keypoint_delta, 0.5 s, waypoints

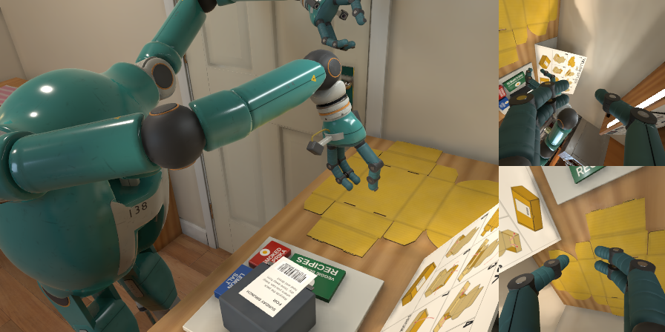R 176 468 698, 31 94 -14, -57 31 76, 35, tips 0 -27 145, 12 26 146, -12 26 146. L 202 237 936, 41 32 -86, 49 -87 -9, 36, tips 0 27 145, 12 -26 147, -12 -26 147. Base. Camera 1503, -5 51 86, 100 9 0

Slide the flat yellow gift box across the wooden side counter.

R500500500502499497497502504t500500500i500500500m500500500 L551527500591454590568390495t500500501i500499500m500499500
